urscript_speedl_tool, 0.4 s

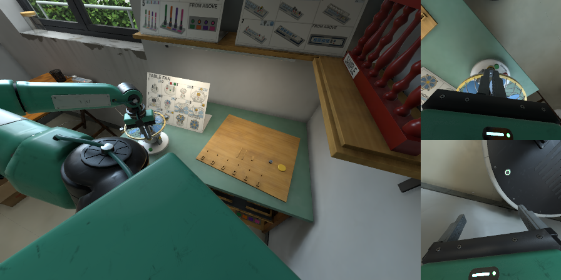R 119 1035 -389, -1 100 1, -8 -1 100, 110. L -290 505 477, 0 100 0, -96 0 -28, 7. Base. Head 46 49. Camera 1470, 0 75 66, 100 0 0

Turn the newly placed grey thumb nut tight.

speedl(in_tool([0.000, 0.000, 0.000, 0.00, 0.00, 0.00]), a=5) # right
rq_move(0) # right
speedl(in_tool([-0.001, -0.001, 0.000, 0.00, 0.02, 1.99]), a=5) # left
rq_move(235) # left
set_base([0.000, 0.000, 0.000])
set_head([0.00, 0.00])
